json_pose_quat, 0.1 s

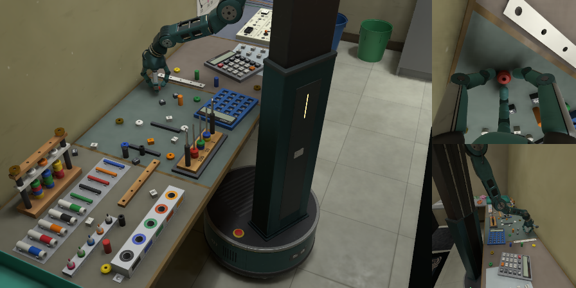R 382 282 22, 0 -1 -100, -86 -51 0, 37, tips 0 -27 152, 23 13 152, -23 13 152. Base. Camera -1043 999 1008, 63 -45 -63, -58 -82 0
{"arm": {"position": [0.382, 0.282, 0.022], "rotation": [0.003, 0.868, -0.496, 0.001], "gripper": 0.037, "thumb": [0.000, -0.027, 0.152], "index": [0.023, 0.013, 0.152], "middle": [-0.023, 0.013, 0.152]}, "base": [0.000, 0.000, 0.000]}

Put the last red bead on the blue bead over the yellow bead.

{"arm": {"position": [0.382, 0.282, 0.015], "rotation": [0.002, 0.868, -0.496, 0.001], "index": [0.024, 0.013, 0.152], "middle": [-0.024, 0.014, 0.152]}}
